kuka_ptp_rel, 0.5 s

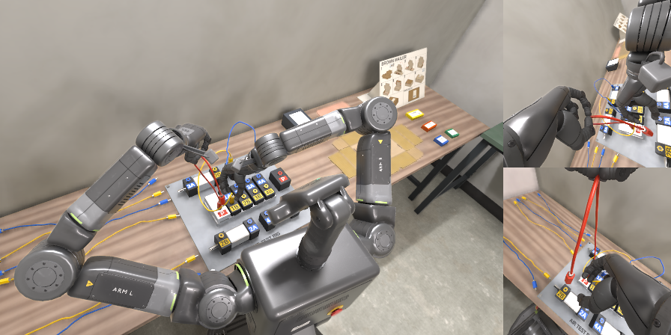R joints 134 20 -101 117 105 -57 83, 318 71 1101, -29 18 -94, 90 37 -21, 30, tips 14 24 124, 24 69 125, 6 69 125, -10 40 66, -21 39 59. L joints 137 60 -87 117 110 -71 27, 372 155 1247, 15 -13 -98, -76 62 -19, 0, tips 20 -39 107, 23 -52 108, 7 -45 63, -10 -43 56, -22 -42 51. Torso joints 276. Base. Camera -171 291 1863, 56 -32 -76, -39 -92 10

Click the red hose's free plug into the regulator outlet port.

R: PTP_REL {A1 -0.50, A2 -4.65, A3 1.80, A4 -1.91, A5 -1.51, A6 2.80, A7 6.22}
R: GRIP(31.2)
L: PTP_REL {A1 0.02, A2 -0.08, A3 0.00, A4 0.00, A5 -0.02, A6 0.00, A7 0.06}
